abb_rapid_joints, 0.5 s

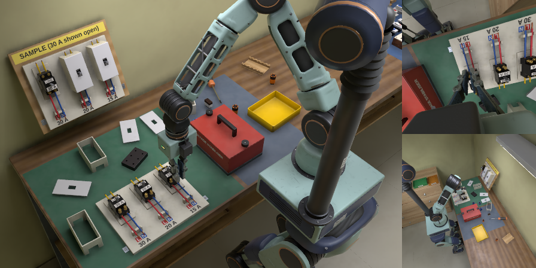R joints -3 38 53 123 -48 42 -93, 305 288 885, 0 0 -100, 0 100 0, 7. Torso joints 365. Base. Camera -398 763 1920, 55 -44 -71, -62 -79 1
MoveAbsJ [-2.6,38.2,52.8,123.2,-47.7,42.1,-92.6], vmax, fine, tool0;
g_MoveTo 7.3;
Set_torso [364.7];
Set_base [0.0,0.0,0.0];

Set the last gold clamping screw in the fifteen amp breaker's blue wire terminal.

MoveAbsJ [1.2,37.7,53.8,125.5,-48.1,37.8,-94.1], vmax, fine, tool0;
g_MoveTo 0.0;
Set_base [-0.1,-0.1,0.0];
